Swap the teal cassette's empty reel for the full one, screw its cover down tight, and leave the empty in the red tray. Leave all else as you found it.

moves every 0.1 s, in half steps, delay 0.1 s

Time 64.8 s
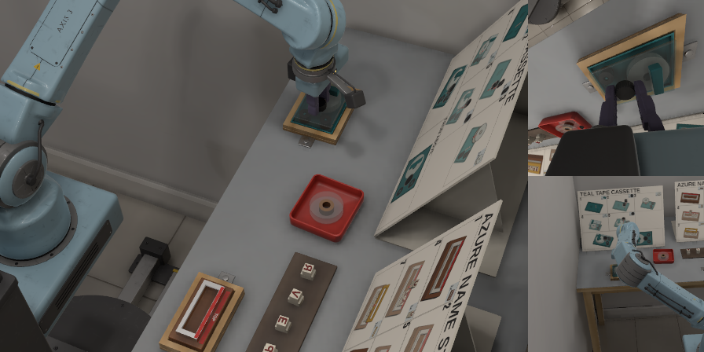C552 R506780503500600500556500583023e432708533

R500502500500498500510
R500500500500498500508
Re503508505
hold
R502500500
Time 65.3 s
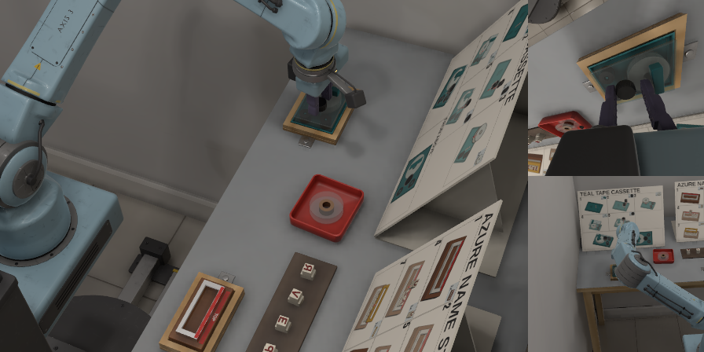C552 R506780503500600500556500583031e432709534

R501498496500490500500
R499500494500474500500
R503500493500442500500
R511500494500408500500
R515500497500388500500
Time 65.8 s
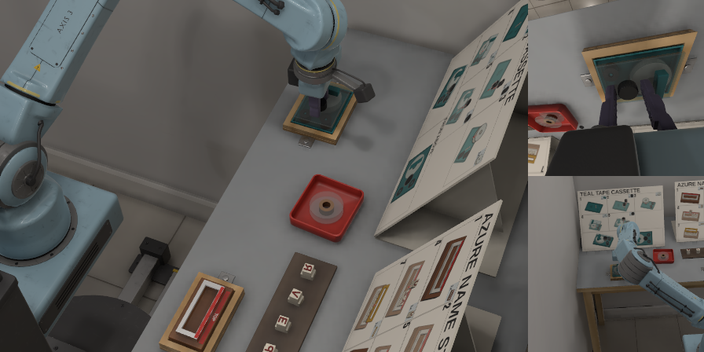C552 R506780502500600500526500596031e433707531

R516500501500384498500
R513498505500382498500
R513498508498384500500
R510498510498386500500
R510500512500384500500
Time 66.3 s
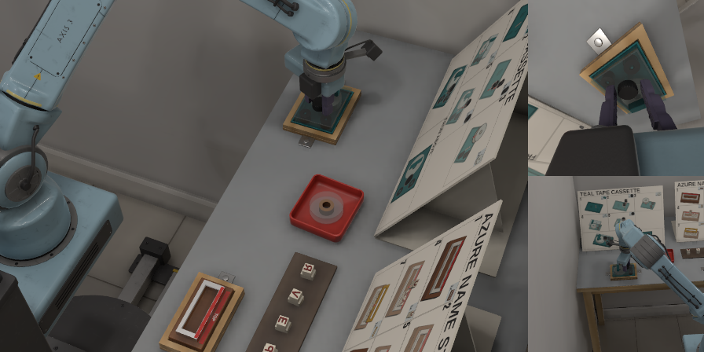C552 R510781503500600500426500567031e435697517

R506498513500384500500
R503500515498384500500
R499500516498386498500
R495498513500382500500
R492498513500382500500
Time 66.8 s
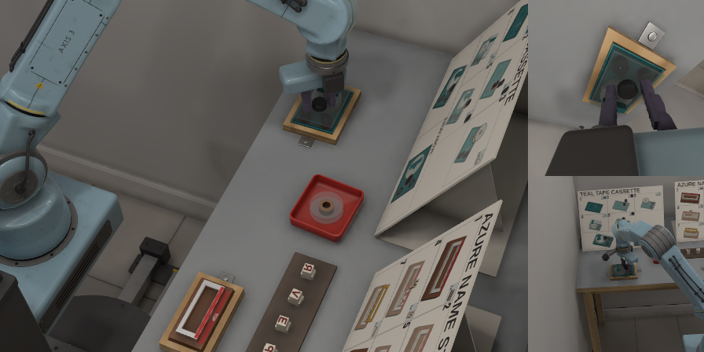C552 R511780507500600500407500464031e437692507

R492500511498386500500
R488500510498384500500
R485500505498384500500
R484500501500384500500
R486500499500382500500
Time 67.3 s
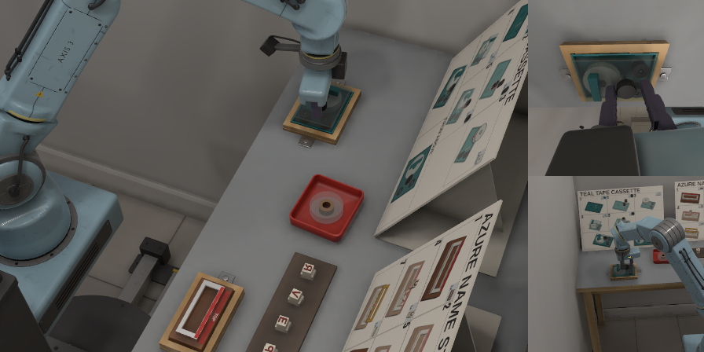C552 R508780509500600500489500401031e437688497

R487500495498382500500
R487500493498384500500
R489500492498388500500
R490500488500390500500
R494500489500388500500
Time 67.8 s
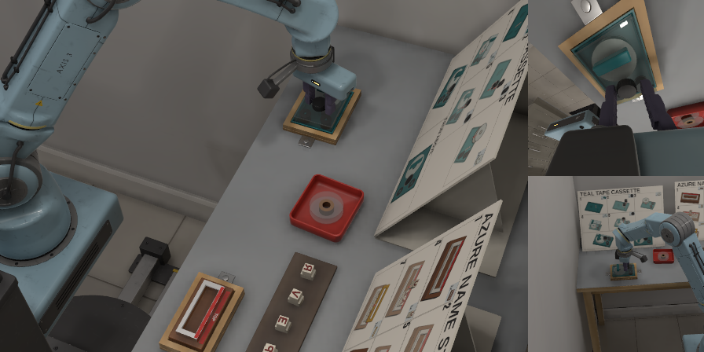C552 R504780507500600500583500445031e437686487

R497500485498388500500
R499500486498388500500
R503500486500388500500
R507500487500390500500
R508500489500392500500
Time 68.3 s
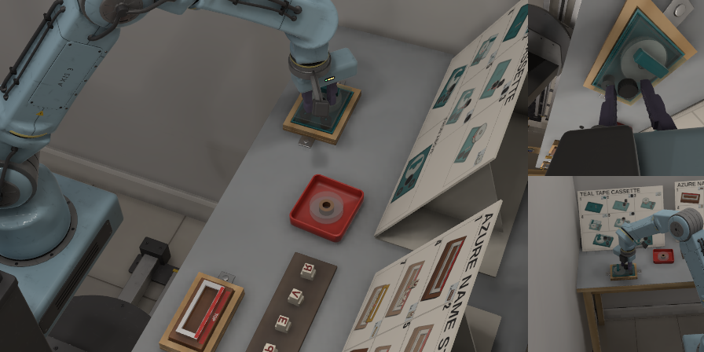C552 R504780503500600500589500546031e439685478

R510500490498394500500
R512502492498396500500
R511500496500398502500
R510500500500422502500
R507500505500452500483
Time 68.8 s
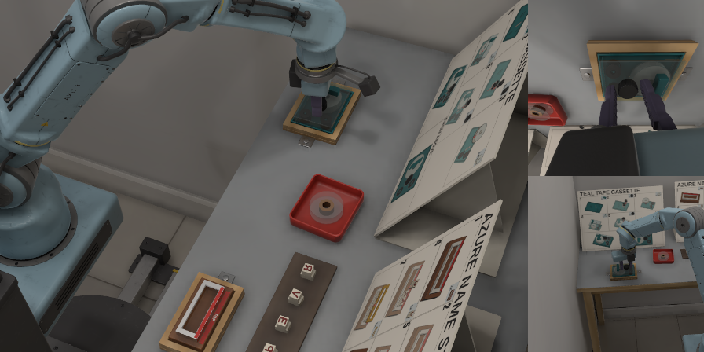C552 R507780501500600500513500599031e443688469

R503500507500478500500
hold
hold
hold
hold
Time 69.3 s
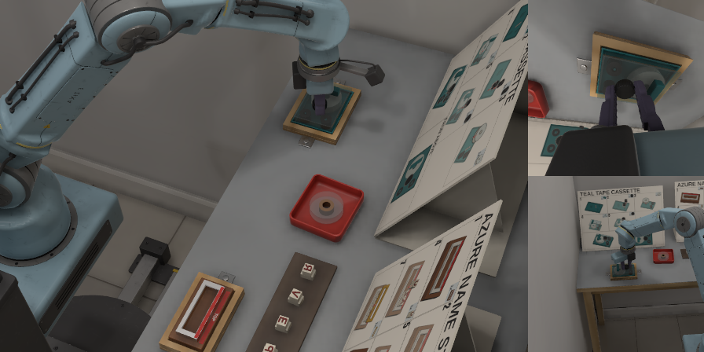C552 R507780502500600500498500600023e444689468

R500502498500506500500
R498502500500526500500
R494502499500552500500
R492502500500580500500
R491502502502600500500
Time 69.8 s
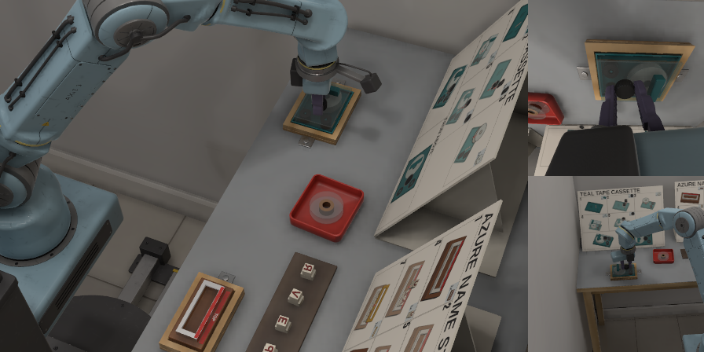C552 R507780502500600500525500597023e443688470

R491502506502608498500
R493502507500608498500e487492524
R494502509500608500500e491496525
R496502509502608500500e490496531
R498502510502610498500
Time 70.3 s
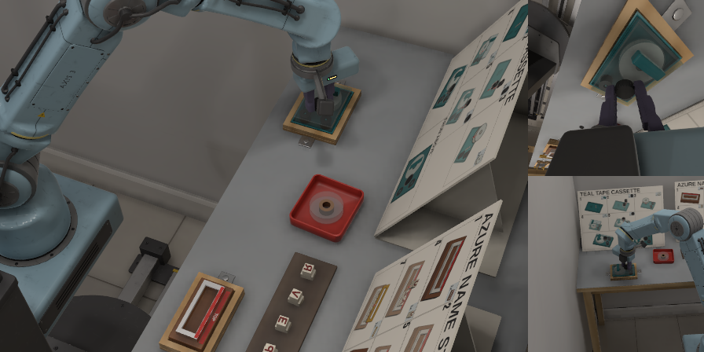C552 R505780504500600500595500531023e440686477

R502502511502612498500
R504502511500614500500
R506502509500612500500
R509502508500614498500
R509502506500614498500
